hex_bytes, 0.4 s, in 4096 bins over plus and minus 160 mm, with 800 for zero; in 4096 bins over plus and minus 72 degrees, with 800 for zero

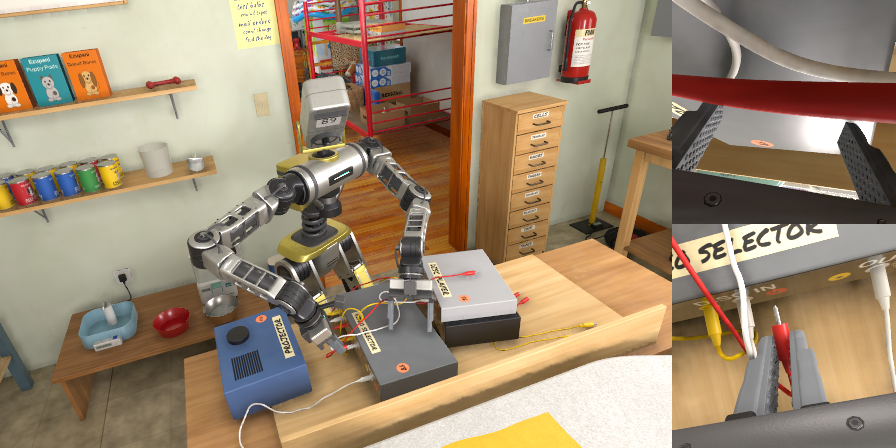R -74 812 869, 44 89 12, 27 0 -96, 10. L 113 799 910, -14 74 -65, 98 0 -21, 88. Base. Camera 897, -5 47 88, 99 10 0

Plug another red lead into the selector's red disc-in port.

7D47FF92E7FB7567FEFFF800800800800800800327800800800
